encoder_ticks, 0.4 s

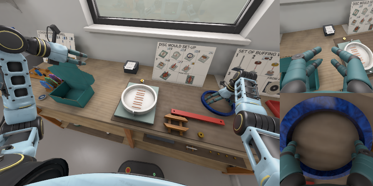R joints 58 27 0 33 14 -94 61, 573 -489 18, 0 -1 -100, 10 -99 1, 112, tips 18 -78 125, 19 76 126, -19 75 126, -19 -79 125. L joints 33 46 14 116 64 -99 89, 521 350 320, 72 -26 -64, -35 -94 0, 24, tips 19 20 131, 19 -20 131, -19 -20 131, -19 20 131. Torso joints 680. Base. Camera 131 9 557, 65 8 -76, 12 -99 0
2713,2360,2047,2420,2203,982,2747,112,18,-78,125,19,76,126,-19,75,126,-19,-79,125,2421,2574,2206,3367,2780,923,3061,24,19,20,131,19,-20,131,-19,-20,131,-19,20,131,680,0,0,2048

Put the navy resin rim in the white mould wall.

2708,2367,2050,2507,2213,898,2721,112,19,-108,96,19,109,93,-19,110,92,-19,-107,96,2420,2574,2208,3368,2781,923,3061,24,19,20,131,19,-20,131,-19,-20,131,-19,20,131,680,0,0,2048
